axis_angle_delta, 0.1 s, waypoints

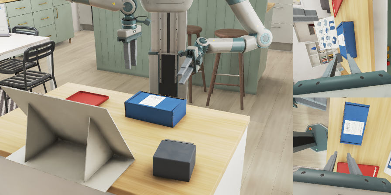R 447 -119 201, 0 0 -100, 94 -34 0, 40. L 408 106 133, 88 -31 -34, -32 12 -94, 40. Base. Camera 1872 181 674, -90 -15 -40, -15 99 -2

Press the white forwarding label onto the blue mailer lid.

right position: 0.0 -0.1 0.0; rotation: -0.61 0.52 -0.60 0.5
left position: 0.0 0.1 0.0; rotation: -0.08 -0.43 0.90 0.2
base: 0.0 0.0 0.0
